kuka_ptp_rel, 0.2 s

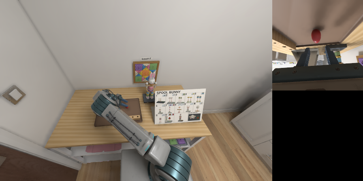R joints -52 73 -31 68 -11 73 -51, 580 199 829, 1 -77 -64, 100 2 0, 42. Torso joints 547. Base. Camera 5 145 1562, 71 -5 -70, -7 -100 0

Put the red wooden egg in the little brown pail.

PTP_REL {A1 2.02, A2 -4.65, A3 2.38, A4 5.16, A5 2.09, A6 -6.84, A7 -2.04}
